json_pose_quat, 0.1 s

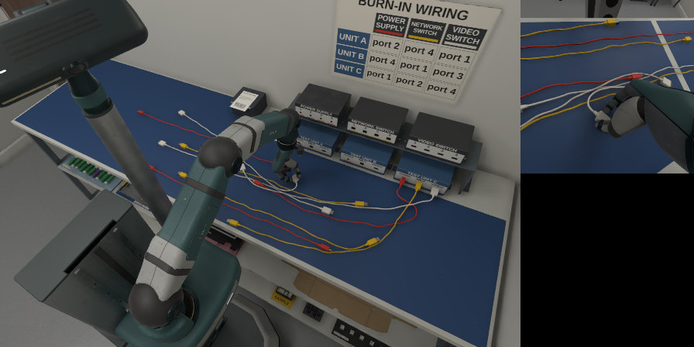R 95 586 890, 50 18 -85, -66 -56 -51, 6, tips 16 33 124, 16 63 126, 7 45 63. Base. Camera 431 -34 1819, -38 49 -78, 85 51 -10
{"arm": {"position": [0.095, 0.586, 0.890], "rotation": [0.201, -0.862, 0.426, -0.189], "gripper": 0.006, "thumb": [0.016, 0.033, 0.124], "index": [0.016, 0.063, 0.126], "middle": [0.007, 0.045, 0.063]}, "base": [0.000, 0.000, 0.000]}

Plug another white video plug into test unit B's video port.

{"arm": {"position": [0.092, 0.599, 0.884], "rotation": [0.203, -0.860, 0.427, -0.189], "gripper": 0.000, "thumb": [0.017, 0.047, 0.119], "index": [0.017, 0.046, 0.120], "middle": [0.007, 0.044, 0.064]}}
